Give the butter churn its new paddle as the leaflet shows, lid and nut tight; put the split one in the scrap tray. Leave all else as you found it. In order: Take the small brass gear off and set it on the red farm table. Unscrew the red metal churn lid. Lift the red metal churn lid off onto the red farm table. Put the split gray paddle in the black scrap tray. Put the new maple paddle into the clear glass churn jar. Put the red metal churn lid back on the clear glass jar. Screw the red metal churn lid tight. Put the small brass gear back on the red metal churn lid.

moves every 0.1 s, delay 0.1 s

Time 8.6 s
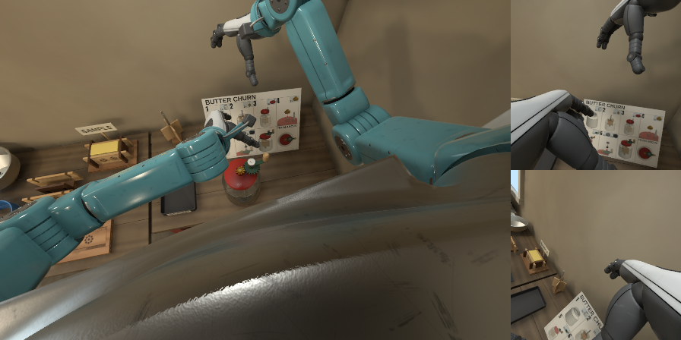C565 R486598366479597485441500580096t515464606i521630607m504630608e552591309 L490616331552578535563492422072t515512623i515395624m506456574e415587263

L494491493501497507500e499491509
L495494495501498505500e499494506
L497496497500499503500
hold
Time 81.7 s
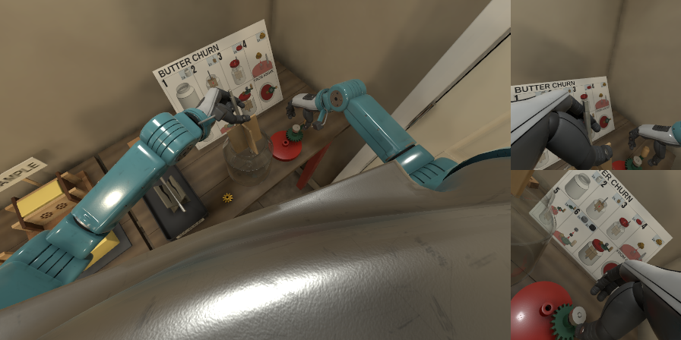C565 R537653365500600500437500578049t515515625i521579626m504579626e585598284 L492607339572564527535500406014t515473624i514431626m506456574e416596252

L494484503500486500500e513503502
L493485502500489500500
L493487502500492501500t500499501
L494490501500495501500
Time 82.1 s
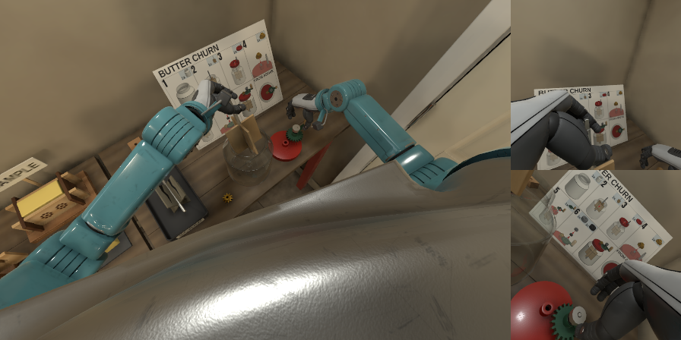C565 R537653365500600500437500578049t515515625i521579626m504579626e585598284 L489600341566564540552500414013t515472624i514432626m506456574e421597252

L495493501
L497496501i501501500
hold
Li500501500
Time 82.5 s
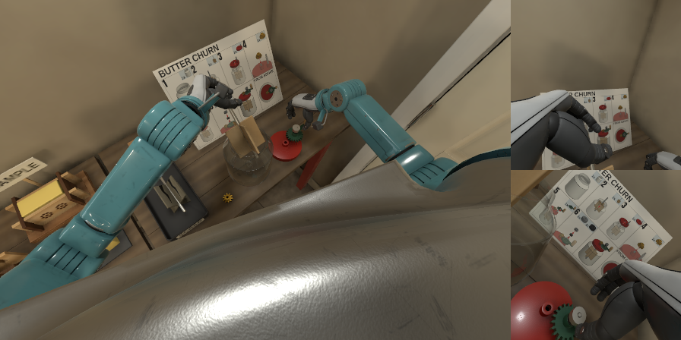C565 R537653365500600500437500578049t515515625i521579626m504579626e585598284 L487597341564565541554500416012t515471625i515432626m506456574e422597253

hold
Lt500501500i500499500
L496501502497500497500t500504500i500496500
L490503506493500493500
L485506509489500490500
L481507512486499488500t500501500
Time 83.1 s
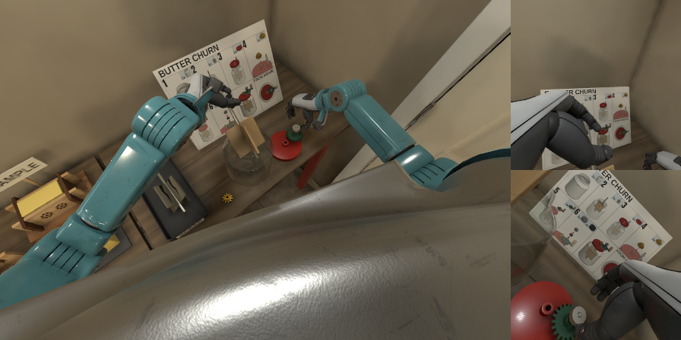C565 R537653365500600500437500578049t515515625i521579626m504579626e585598284 L485598342567563538554493416016t515474625i515430626m506456574e421597253

L479508513485499487500e488490509
L479508512485500486500e480485511
L479508512485500486500e481484511
L478507513484499487500
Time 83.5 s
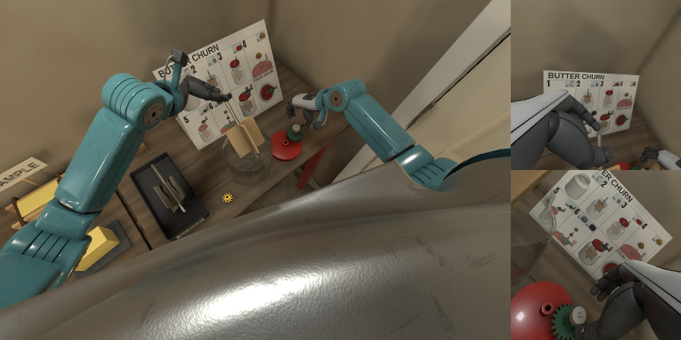C565 R537653365500600500437500578049t515515625i521579626m504579626e585598284 L477601347579556526551465421017t515475625i515429626m506456574e415592257

L483508513485499487500
L488511512486500487500
L499511509490500491500
L510510506495500496500
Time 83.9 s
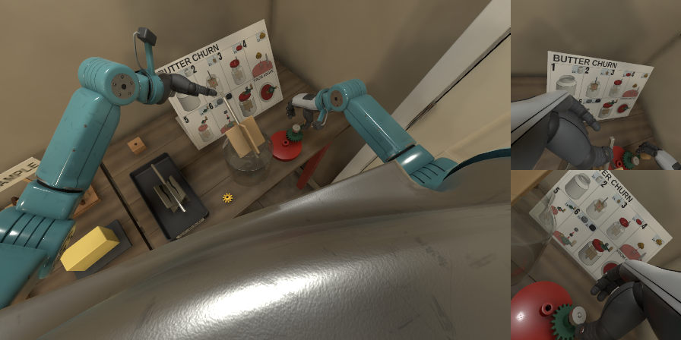C565 R537653365500600500437500578049t515515625i521579626m504579626e585598284 L470604352589544515542439432017t515475625i515429626m506456574e413587261

L516509503
L516508502
L511505502
L504502501
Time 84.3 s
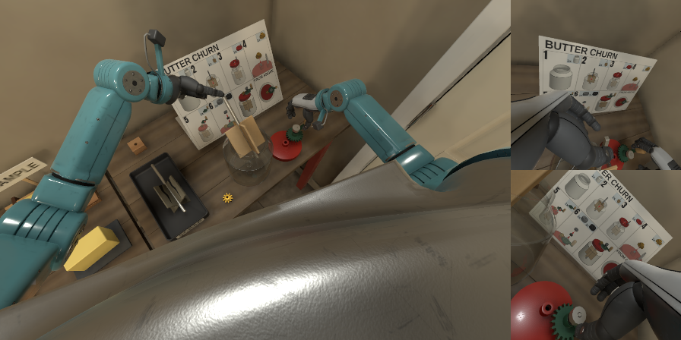C565 R537653365500600500437500578049t515515625i521579626m504579626e585598284 L476608354590541512539435435017t515475625i515429626m506456574e418588264

hold
hold
L501501499t500498500i500502500
L502502498t500494500i500506500
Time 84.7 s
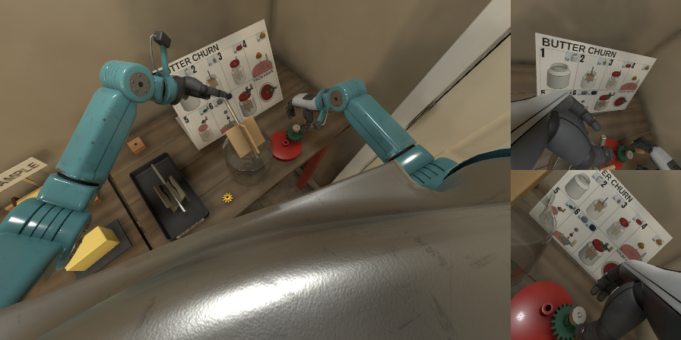C565 R537653365500600500437500578049t515515625i521579626m504579626e585598284 L477609354590542513539435435017t515475625i515429626m506456574e419588264

hold
Lt500495500i500506500
Lt500495500i500506500
Lt500495500i501506500
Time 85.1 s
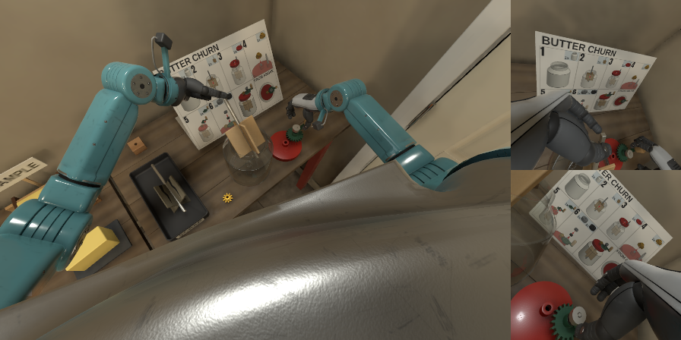C565 R537653365500600500437500578049t515515625i521579626m504579626e585598284 L477609354590542513539435435008t515469625i515435626m506456574e419588264

Lt500495500i501506500
Lt500495500i501506500
Lt500499500i501506500
Lt500497499i500504499
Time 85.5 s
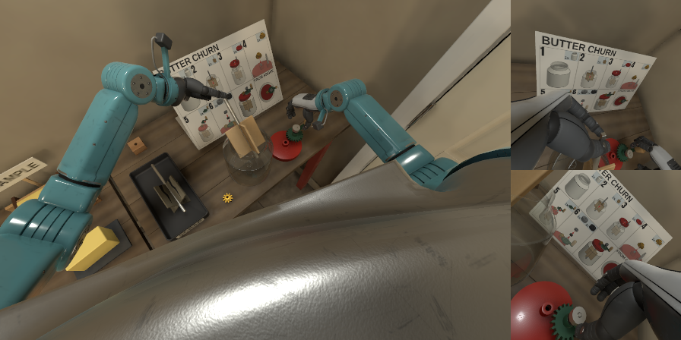C565 R537653365500600500437500578049t515515625i521579626m504579626e585598284 L477609354590542513539435435001t515465625i516442627m506456574e419588264

Lt500491497i501509496m500500499
Lt501484494i502515493m500500497
Lt502483493i503515492
L501498499501499501500t502482493i503516493m500500497
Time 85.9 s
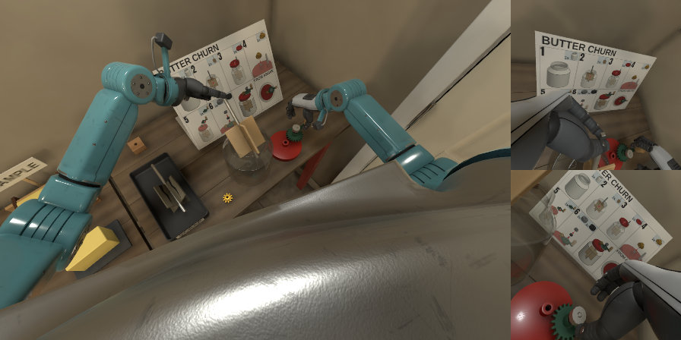C565 R537653365500600500437500578049t515515625i521579626m504579626e585598284 L477609354590542513539435435000t515463624i516447625m506456572e419588264

L502494498503499502500m500500497
L504490496505500504500i503517493m500500497
L506487493506500506500t502483494i503519492m500500497
L509484490509500508500
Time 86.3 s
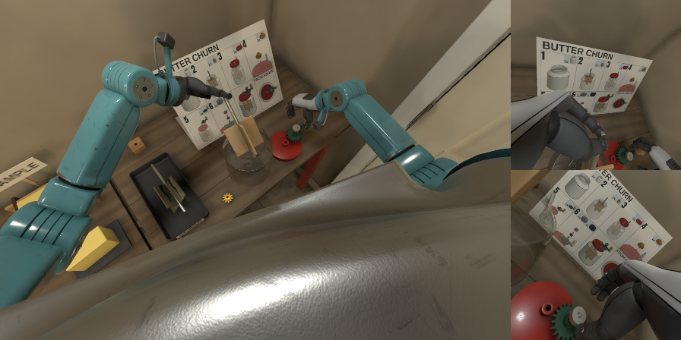C565 R537653365500600500437500578049t515515625i521579626m504579626e585598284 L479606352588545516543440432000t516462624i519446626m506456569e418589263

L511482488511501510500t502482494i500520491m500500497
L514482485512501511500m500500497
L515482484512500511500t505483494m500500497
L515483483512500510500t508482493m500499497e501503496
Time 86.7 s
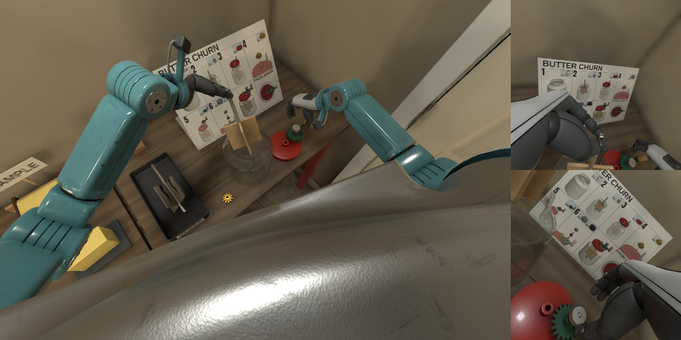C565 R537653365500600500437500578049t515515625i521579626m504579626e585598284 L483600347580555523550459424000t512462624i516447625m506456565e418590260

L516484483512500510500e502502497
L515487485512500510500e504503498
L513488487511500509500t508481493i504519492
L511490491509501508500
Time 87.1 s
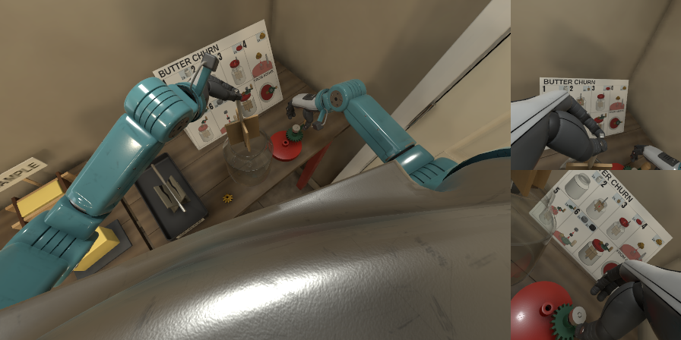C565 R537653365500600500437500578049t515515625i521579626m504579626e585598284 L489594340571561534555481419000t512462624i516447625m506455563e419592259

L508491494507501507500
L506493496506500505500
L504494497505500504500
L503496498504500503500
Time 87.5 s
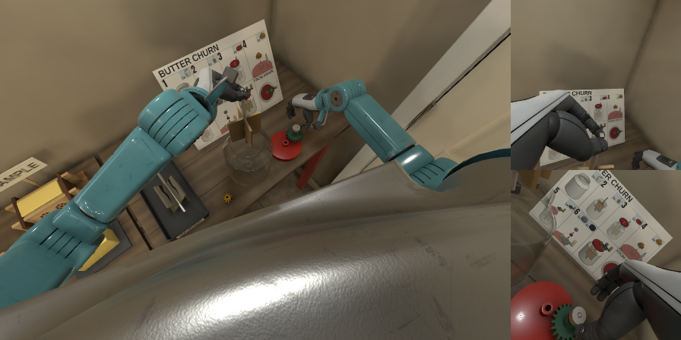C565 R537653365500600500437500578049t515515625i521579626m504579626e585598284 L492590338566563541556495417000t513462624i516446626m506455563e421592259

L502496499503500503500
L502498499
hold
hold
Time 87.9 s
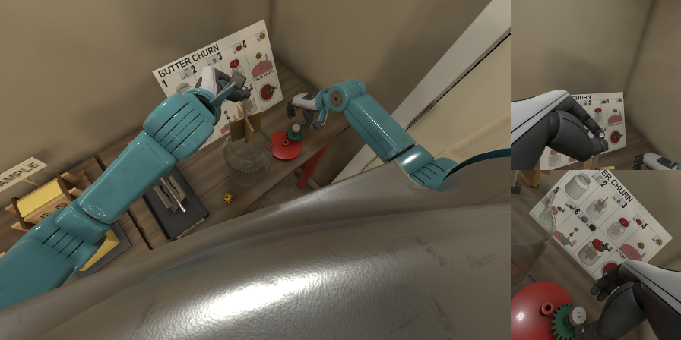C565 R537653365500600500437500578049t515515625i521579626m504579626e585598284 L493589338564564543556500417000t514462624i516446626m506455563e422592260

hold
L501500499
L502501498
L503502497t508481493
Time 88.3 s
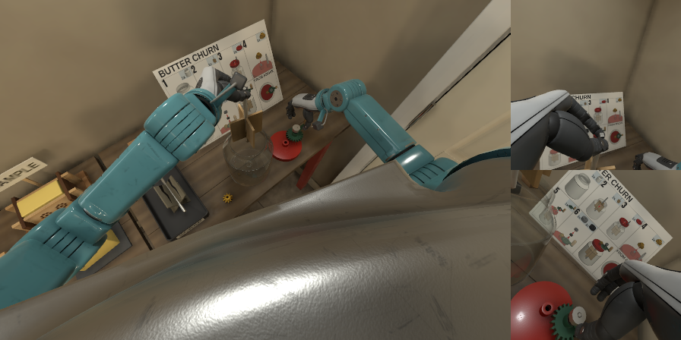C565 R537653365500600500437500578049t515515625i521579626m504579626e585598284 L493589337564564543556500417000t514462624i516446626m506455563e422592260

L503502497
L502503498
L501505498
L500508499
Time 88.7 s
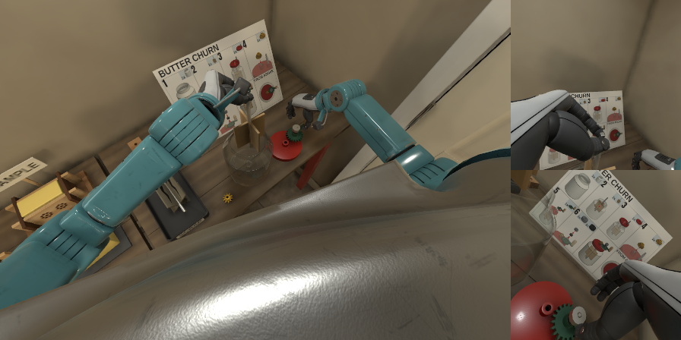C565 R537653365500600500437500578049t515515625i521579626m504579626e585598284 L495591336564564543556500417000t517462624i516446626m506455563e423593259

L500512500
L499517500500502500500t503481492i504518492e493502494
L499526500499505500500e489502492
L499535501498509501500t497481492e486502490
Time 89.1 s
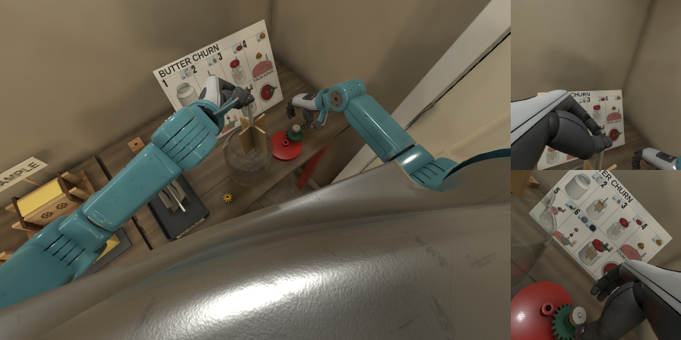C565 R537653366500600500437500578049t515515625i521579626m504579626e585598285 L494594337565563543554501416000t523461624i516447625m506455563e422594258

L500533503500512500500t495486494i503515493e483499491
L498531501500514500500
L498530501500516500500i503516493
L498528502500517500500
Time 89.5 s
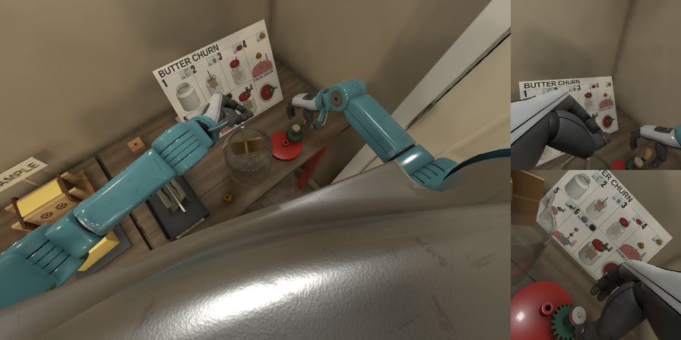C565 R537653365500600500437500578049t515515625i521579626m504579626e585598285 L494609337571564529538500407000t522457623i517450624m506455563e415594254

L498524502500516500500
L498518501500514500500
L498513501500510500500
L499508502500506500500
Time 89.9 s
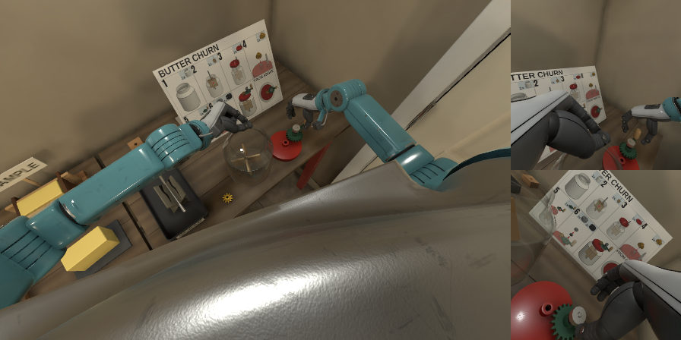C565 R537653365500600500437500578049t515515625i521579626m504579626e585598284 L494619336576564513517500401000t522457623i517450625m506455563e408589256

L499504501499504500500t495489496i502513494m500499499
L499502500t494498499i500505498m500499497
L499500500500500500500t494503500i500499500m500500499
Lm500501502
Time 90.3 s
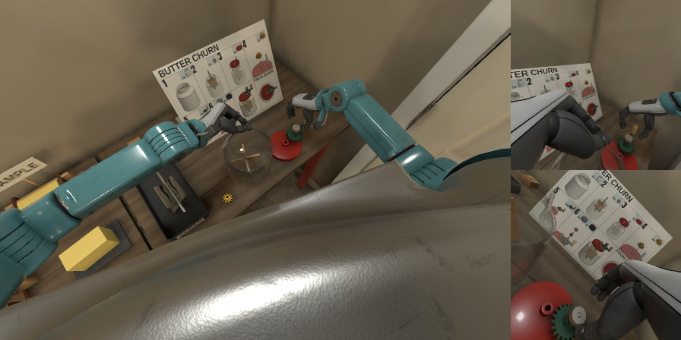C565 R537653365500600500437500578049t515515625i521579626m504579626e585598284 L494620337576564509512500401000t521458623i517449625m506454561e407586258

Lm500501505
L500500499501500500500m500500502
L495501491504499500500t498504500i499497500m500500502
L490502483508497500500t499510501i499489501m500503505
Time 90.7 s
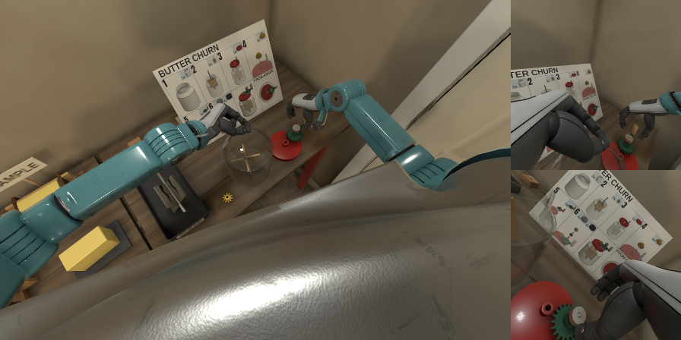C565 R537653365500600500437500578049t515515625i521579626m504579626e585598284 L493621336576564510512501401000t517461623i517448625m506455565e407587257

L486503476510496501500t499514501i498483501m500501505
L485505474511495501500
L486508475512495500500m500500502
L490510478511496500500m500500502e506517457
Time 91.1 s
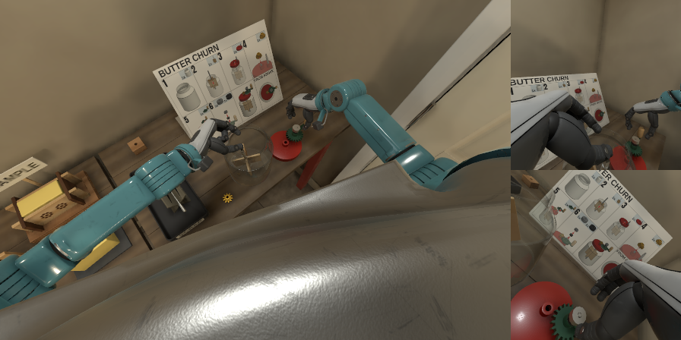C565 R537653365500600500437500578049t515515625i521579626m504579626e585598284 L487622327574562524518516403014t516474624i515432626m506456569e405595242

L499512487507497500500m500500502e511513473
L508513498503498500500m500500502
L512513504501499500500m500500502
L511510505m500500502
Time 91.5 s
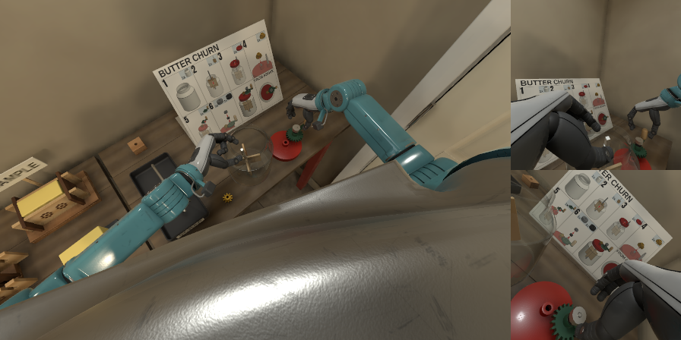C565 R537653365500600500437500578049t515515625i521579626m504579626e585598284 L488627323573560533522525406017t516475624i515430626m507457572e409601230

L507506503m500500502
hold
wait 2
L500499501
L500499502
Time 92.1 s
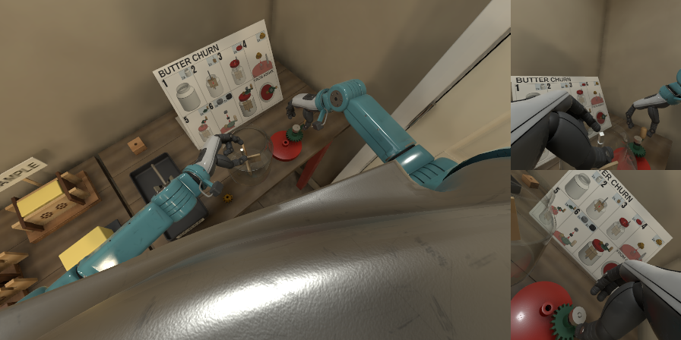C565 R537653365500600500437500578049t515515625i521579626m504579626e585598284 L490629324573560533522525406017t516475624i515430626m507457574e413603230

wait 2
L500500500
hold
Lt499499501i500504500
Lt499497501i500507500
Lt499496500
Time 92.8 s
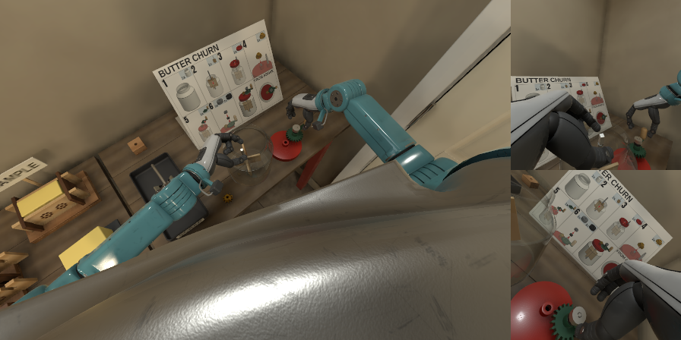C565 R537653365500600500437500578049t515515625i521579626m504579626e585598284 L490629325573560533522525406016t516475624i515431626m507457574e413602231

Lt500494500i501507500
Lt500494500i500507500
Li500507500
Lt500495500i501507500
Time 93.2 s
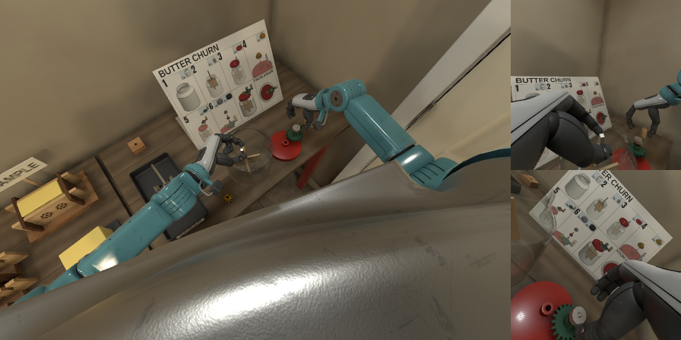C565 R537653365500600500437500578049t515515625i521579626m504579626e585598284 L490629325573560533522525406007t515470625i515439626m507457574e413602231

Lt500495500i501507499
Lt500495500
Lt500495500
Lt500494500
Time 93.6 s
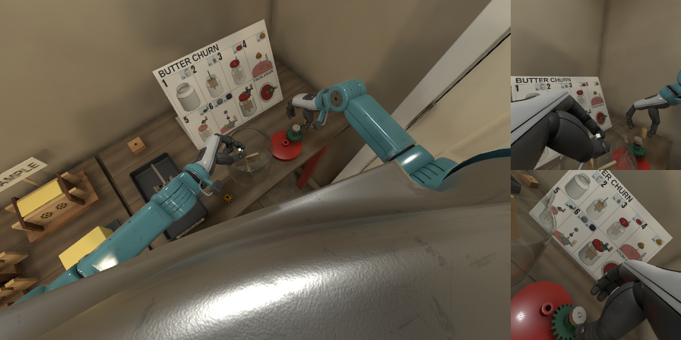C565 R537653365500600500437500578049t515515625i521579626m504579626e585598284 L490629325573560533522525406000t515464625i516447626m507457574e413602231

L500499502499500500500t500496499i500504499
L501499505498500501500t500497498i501506498m500500498
L502498509496500501500t500496498m500500497
L503497511494500501500m500500497
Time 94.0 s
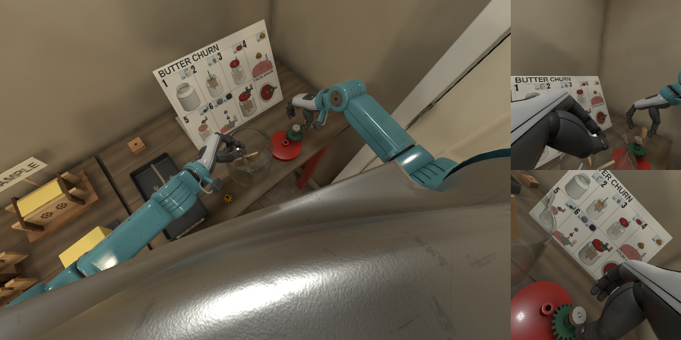C565 R537653365500600500437500578049t515515625i521579626m504579626e585598284 L490629325573561532522523405000t515461625i517449626m507457574e413602232

L503497513492500502500t501494499i501505499m500500497
L503497515491500503500t501494498i501506498m500500497
L504497516491500503500t501493498i501507498m500500497
L505498515492501502500t500492497i501508497m500500497
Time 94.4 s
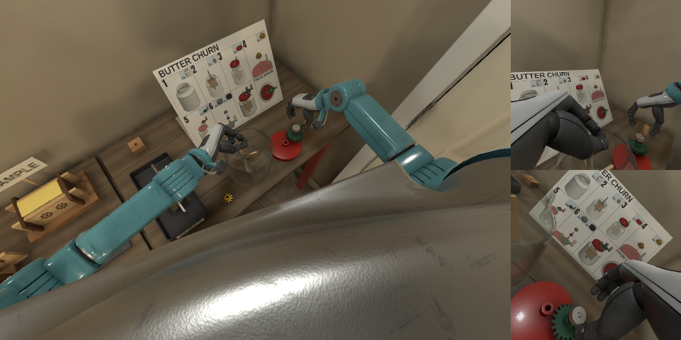C565 R537653365500600500437500578049t515515625i521579626m504579626e585598284 L491628331571566525522514403000t515461624i517450625m507457570e412598243

L503499514493500502500t501491497i502509497m500500497
L503499512493500502500t500494498i501506498m500500497
L502500509495500501500t500497499i500503499m500499498
L501500505497500500500m500499500
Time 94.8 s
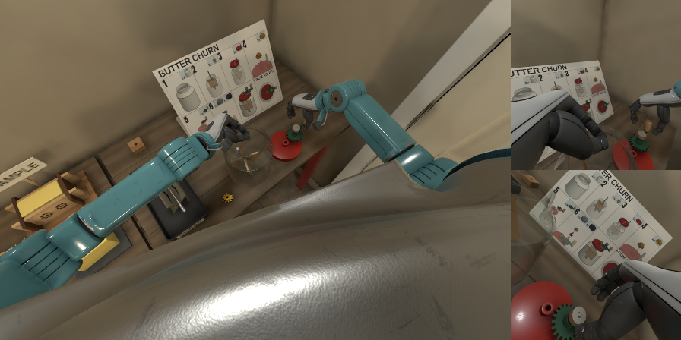C565 R537653365500600500437500578049t515515625i521579626m504579626e585598284 L493628336569570517521503402000t515460624i517450625m507457566e413594253

L500500502i501502499m500499502
Lm500500502
Lm500500502
Lt501496499i500500499m500500502
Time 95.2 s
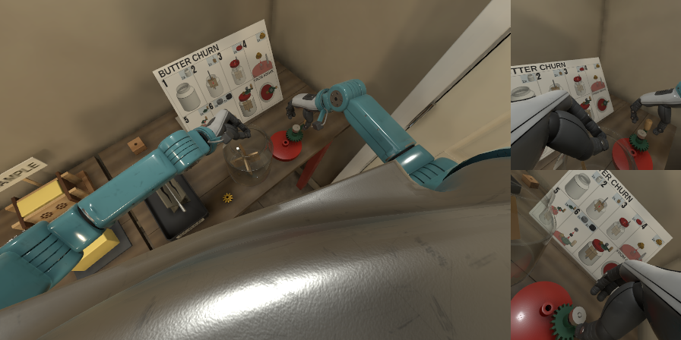C565 R537653365500600500437500578049t515515625i521579626m504579626e585598284 L493628338569571515521501402000t515462624i518451625m507456567e413593255

Lm500500502
Li500499500m500500502
Lt500496499
Lm500500501
hold
Lt500497498m500500501
Li500498500
Lt500496498i500499500
Lm500500499
L498497498501500500500t500497499i500498500e496498500
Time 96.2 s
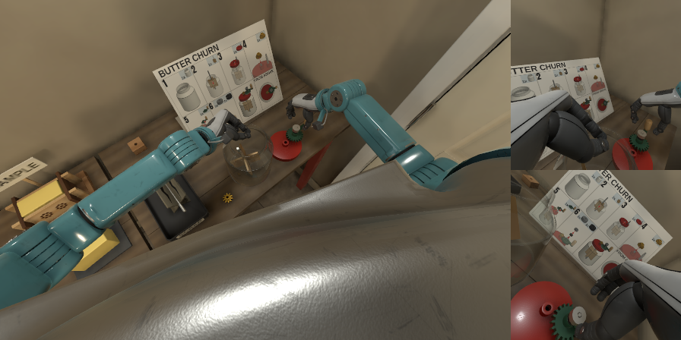C565 R537653365500600500437500578049t515515625i521579626m504579626e585598284 L493628338569571516521501402000t515463624i518452625m507456570e413593255

L494491492503499500500t500503500i499491502m500500501e491500493
L490485486505498499500t500510500i498482502m500501504
L488483482507497499500t500513500i498479501m500500505
L486486480508497499500t500510500
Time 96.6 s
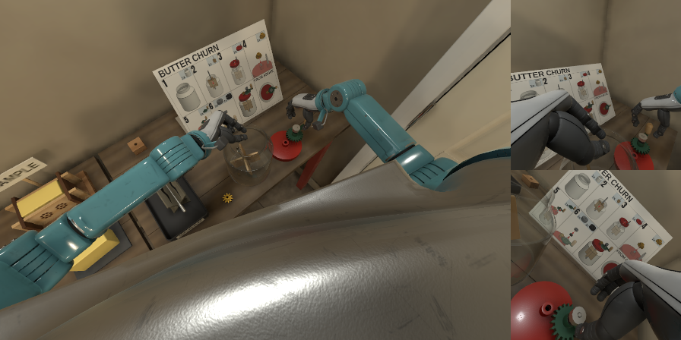C565 R537653365500600500437500578049t515515625i521579626m504579626e585598284 L490623334569569521523506403003t515468624i517442627m507457572e410593251

L485495479508497498500i499493499
L485504479508497498500t500501500
L488511481508497498500
L494515486506498499500
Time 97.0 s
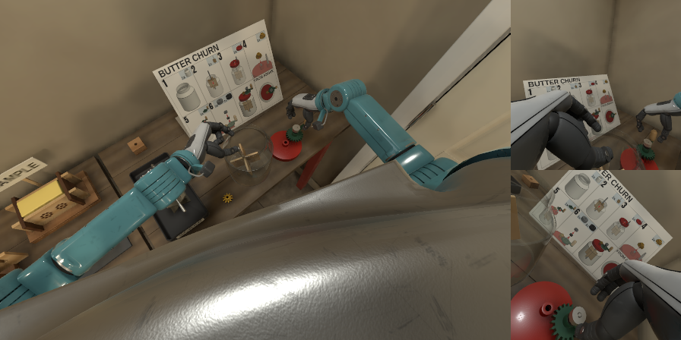C565 R537653365500600500437500578049t515515625i521579626m504579626e585598284 L484622325569564532528517406017t515475624i516431626m507456575e406597237

L503515495503499500500
L509513503t500499501
L510511506
L508508505
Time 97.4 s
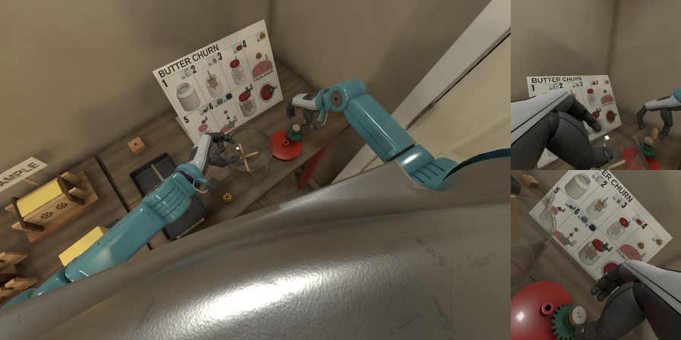C565 R537653365500600500437500578049t515515625i521579626m504579626e585598284 L485627324569563536530521407016t515475624i516431626m507456575e410601229

Lt500499500
L501501500
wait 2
Lt500495500i500505500
hold
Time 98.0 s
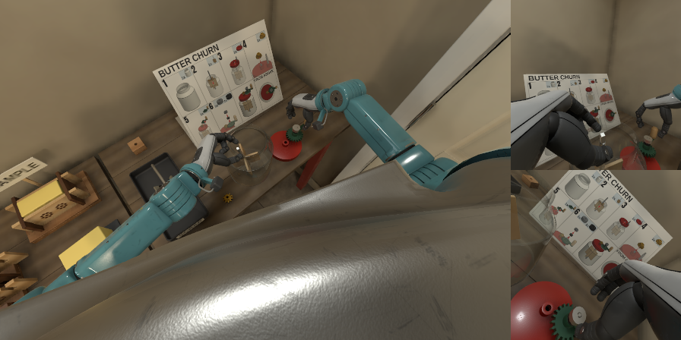C565 R537653365500600500437500578049t515515625i521579626m504579626e585598284 L487629325569563536530520407015t515474625i516431626m507456575e412602230

Lt500495500i500505500
Lt500495500i500506500
Lt500495500i500505500
Lt500495500i500506500
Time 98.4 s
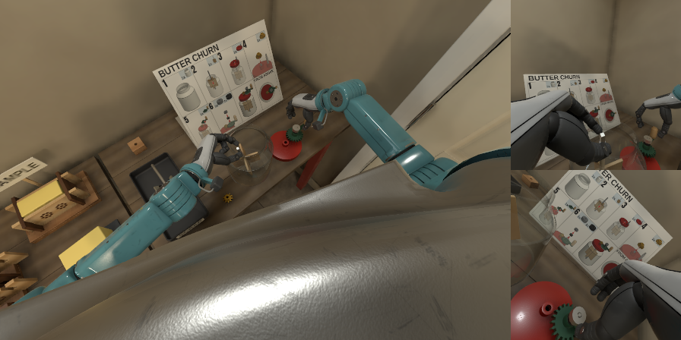C565 R537653365500600500437500578049t515515625i521579626m504579626e585598284 L487629325569563536530520407007t515468625i516437626m507456575e413602230

Lt500495500i501506500
Lt500495500i501506500
Lt500495499i501507499
Lt500497499
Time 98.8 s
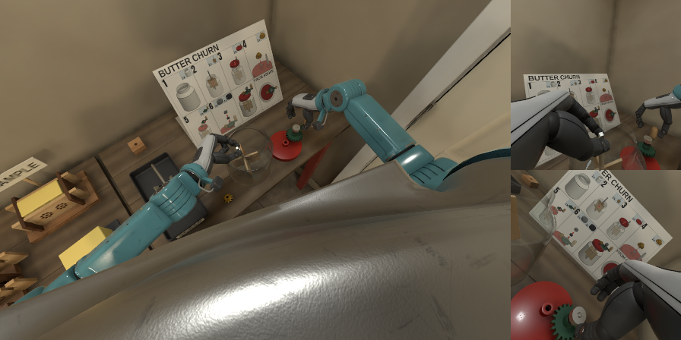C565 R537653365500600500437500578049t515515625i521579626m504579626e585598284 L487629325569563536530520407000t515463625i516443626m507456575e412602230

Lt501491497i502510496m500500498
Lt502485494i503515493m500500497
Lt502483493i503516493
Lt501483494m500500497
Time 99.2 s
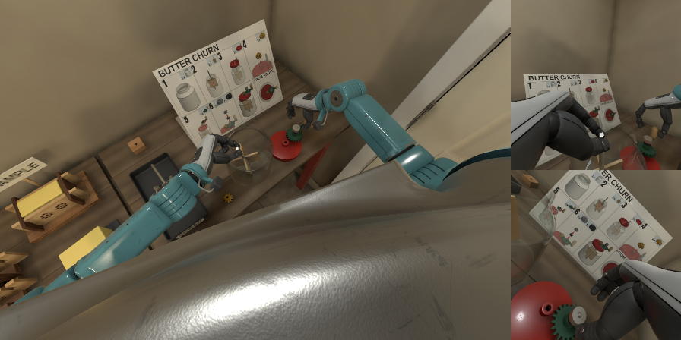C565 R537653365500600500437500578049t515515625i521579626m504579626e585598284 L487629325569563536530520407000t515462625i517446626m507456573e412602230

Lm500500497
Li501517493m500500497
Lt502484494m500500497
hold
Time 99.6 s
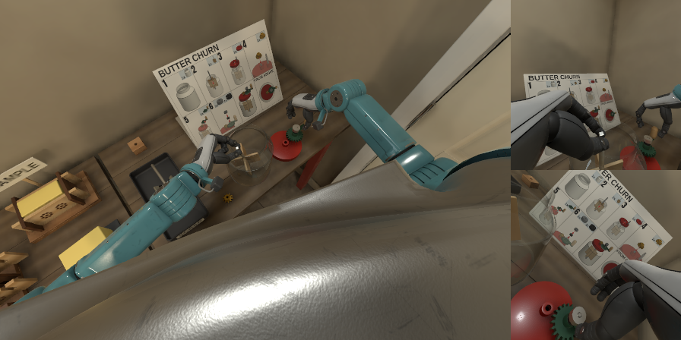C565 R537653365500600500437500578049t515515625i521579626m504579626e585598284 L487629325569563536530520407000t515461624i517445626m507456569e413602230

Lm500500497
L500499501
L501499502499500500500m500500497e498498506
L503498504498500501500e498497510
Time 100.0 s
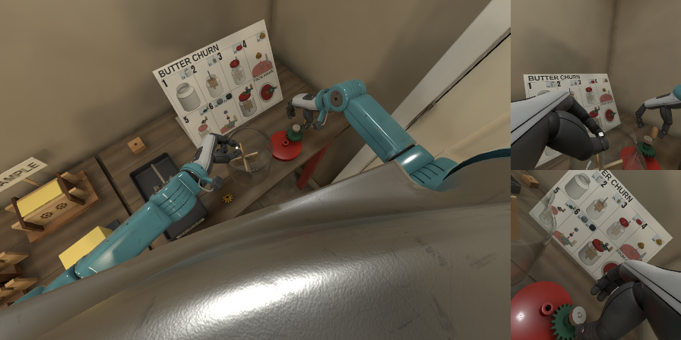C565 R537653365500600500437500578049t515515625i521579626m504579626e585598284 L487629325569563536530520407000t515462624i516445626m507456566e413602230

L504497507496500502500m500500497e499496515
L505497509495500503500e500494520
L506496511494500503500
L507496513493500503500
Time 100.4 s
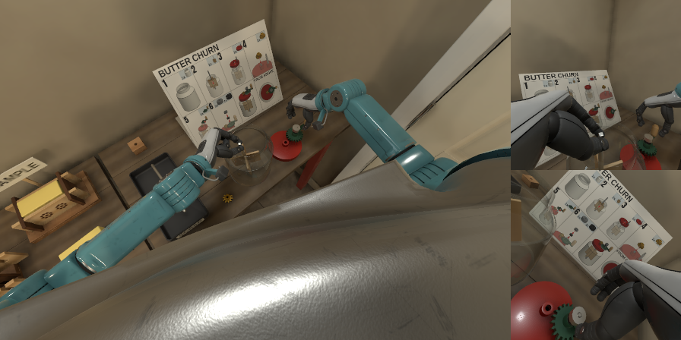C565 R537653365500600500437500578049t515515625i521579626m504579626e585598284 L489628328567567532529516406000t515461624i516445626m507456563e412601236

L507496514492500504500
L507497513493500504500
L506498512494500503500
L505498510495500503500
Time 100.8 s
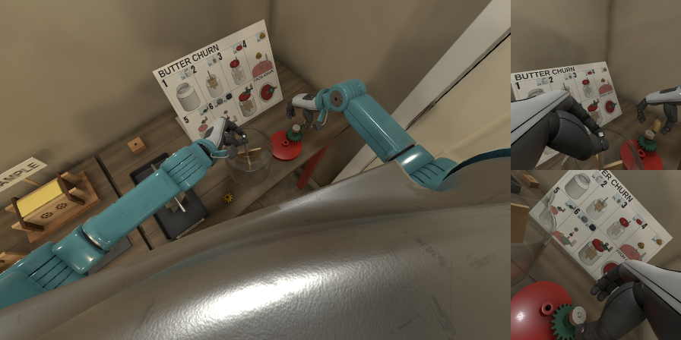C565 R537653365500600500437500578049t515515625i521579626m504579626e585598284 L492627333563573524529507404000t515461624i516445626m507456563e414597247

L504498507495500503500
L503499505
L501500504498500501500
L501499502
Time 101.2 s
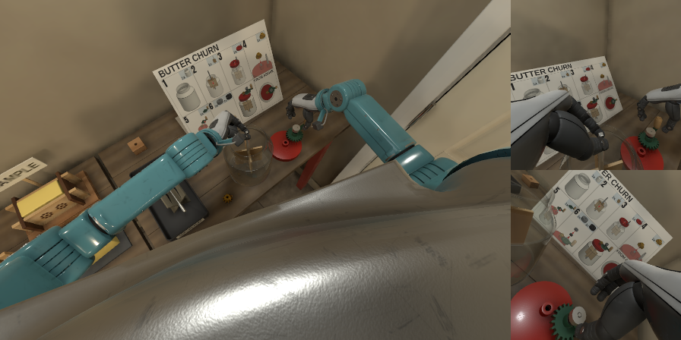C565 R537653365500600500437500578049t515515625i521579626m504579626e585598284 L493628336561577520529502404000t515461624i516445626m507456563e417595253

hold
hold
hold
L500500501500503500500
L499501502500506500500
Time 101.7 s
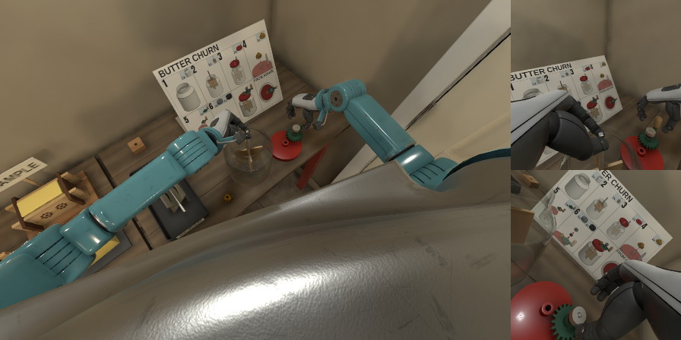C565 R537653365500600500437500578049t515515625i521579626m504579626e585598284 L494627337561577519528502404000t515461624i516445626m507456563e417595254

L498502502500508500500
L499501501500510500500
L499501501500511500500
L499501501500510500500
